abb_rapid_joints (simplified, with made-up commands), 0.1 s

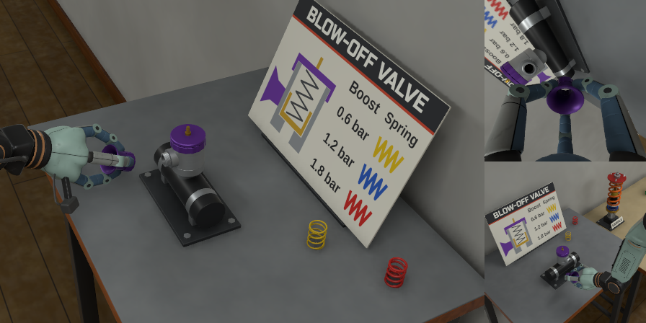R joints -9 26 138 8 -51 -119, 513 64 96, 86 4 -51, -27 88 -38, 25, tips 0 -21 145, 18 10 145, -17 10 145. Torso joints 285. Base. Camera 153 -800 857, 45 63 -63, 83 -55 5
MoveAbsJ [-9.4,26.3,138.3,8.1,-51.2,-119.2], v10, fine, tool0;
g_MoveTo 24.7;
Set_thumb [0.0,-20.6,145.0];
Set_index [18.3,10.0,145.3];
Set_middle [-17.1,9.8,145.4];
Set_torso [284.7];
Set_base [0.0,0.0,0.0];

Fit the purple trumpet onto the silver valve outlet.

MoveAbsJ [-9.0,30.7,142.5,9.7,-68.2,-122.8], v200, fine, tool0;
g_MoveTo 9.9;
Set_thumb [0.0,2.4,133.0];
Set_index [-9.2,-7.5,126.3];
Set_middle [10.2,-6.7,126.9];
